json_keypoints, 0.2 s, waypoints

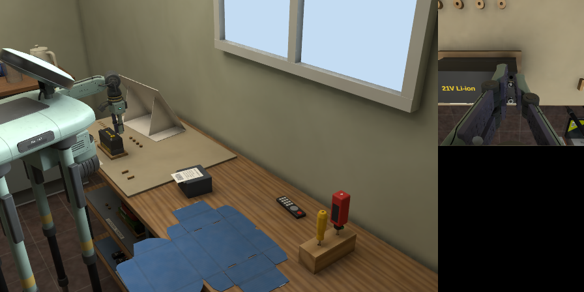R 556 163 143, 0 0 -100, -28 -96 0, 8. Base. Camera -576 -1372 980, 69 57 -45, 62 -78 -3
{"arm": {"points": [555.4, 162.5, 262.7, 560.0, 176.1, 142.7, 552.0, 149.1, 142.7]}, "base": [0.0, 0.0, 0.000]}

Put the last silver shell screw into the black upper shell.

{"arm": {"points": [554.1, 162.5, 262.2, 558.0, 174.8, 142.3, 550.8, 150.5, 142.2]}, "base": [-0.1, 0.2, 0.000]}
